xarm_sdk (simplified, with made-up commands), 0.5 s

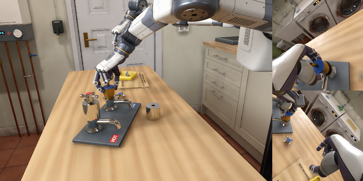R 649 -83 203, 0 0 -100, 76 65 0, 30, tips 15 15 124, 15 77 125, 6 44 74, -10 40 66, -22 39 60. L 650 181 100, 0 1 -100, -86 -50 0, 34, tips 16 -21 124, 24 -70 126, 5 -70 125, -10 -43 56, -22 -42 51. Base. Camera 412 912 368, 17 -92 -35, -99 -16 -4
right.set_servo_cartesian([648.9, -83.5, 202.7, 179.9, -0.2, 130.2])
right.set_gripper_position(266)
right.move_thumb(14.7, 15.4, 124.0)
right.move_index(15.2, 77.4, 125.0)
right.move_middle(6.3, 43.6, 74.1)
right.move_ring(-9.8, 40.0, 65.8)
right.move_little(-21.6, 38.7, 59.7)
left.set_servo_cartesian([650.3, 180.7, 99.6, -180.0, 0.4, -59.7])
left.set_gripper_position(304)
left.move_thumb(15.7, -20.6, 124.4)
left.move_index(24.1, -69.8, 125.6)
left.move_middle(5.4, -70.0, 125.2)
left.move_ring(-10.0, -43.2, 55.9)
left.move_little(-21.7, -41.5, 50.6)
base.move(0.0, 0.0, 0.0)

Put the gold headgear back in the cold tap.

right.set_servo_cartesian([649.8, -83.7, 202.2, 180.0, -0.2, 130.2])
right.set_gripper_position(268)
right.move_thumb(14.8, 15.0, 123.9)
right.move_middle(6.3, 43.7, 74.2)
right.move_ring(-9.8, 39.9, 65.7)
right.move_little(-21.3, 38.6, 59.7)
left.set_servo_cartesian([649.6, 179.5, 99.4, -179.9, 0.0, -114.2])
left.set_gripper_position(173)
left.move_thumb(16.9, -42.3, 118.8)
left.move_index(22.9, -59.3, 122.5)
left.move_middle(5.4, -60.2, 121.3)
left.move_ring(-10.2, -43.4, 55.7)
left.move_little(-21.1, -40.7, 51.2)
